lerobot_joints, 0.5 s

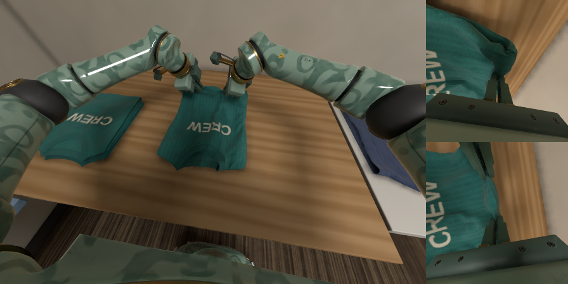R joints 99 12 -86 75 -134 73 -48, 668 32 114, 47 32 -82, 87 0 50, 5. L joints 91 35 -74 89 -135 79 116, 671 136 114, 48 -28 -83, 87 0 50, 5. Torso joints 224. Base. Head 9 54. Camera 190 11 447, 58 9 -81, 15 -99 0
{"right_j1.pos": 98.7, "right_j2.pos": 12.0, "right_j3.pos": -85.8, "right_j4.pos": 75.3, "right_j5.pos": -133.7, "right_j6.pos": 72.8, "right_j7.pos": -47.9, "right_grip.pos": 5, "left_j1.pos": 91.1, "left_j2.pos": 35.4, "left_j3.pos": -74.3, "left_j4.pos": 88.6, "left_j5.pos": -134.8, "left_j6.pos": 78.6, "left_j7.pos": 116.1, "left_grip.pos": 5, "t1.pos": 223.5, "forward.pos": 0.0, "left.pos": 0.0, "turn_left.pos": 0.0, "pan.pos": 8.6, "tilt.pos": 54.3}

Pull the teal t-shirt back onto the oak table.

{"right_j1.pos": 93.9, "right_j2.pos": 7.5, "right_j3.pos": -85.6, "right_j4.pos": 62.8, "right_j5.pos": -132.8, "right_j6.pos": 65.4, "right_j7.pos": -52.5, "right_grip.pos": 3, "left_j1.pos": 87.6, "left_j2.pos": 30.7, "left_j3.pos": -75.1, "left_j4.pos": 77.2, "left_j5.pos": -133.1, "left_j6.pos": 70.1, "left_j7.pos": 112.6, "left_grip.pos": 3, "t1.pos": 225.4, "forward.pos": 0.0, "left.pos": -0.1, "turn_left.pos": 0.0, "pan.pos": 8.6, "tilt.pos": 54.3}
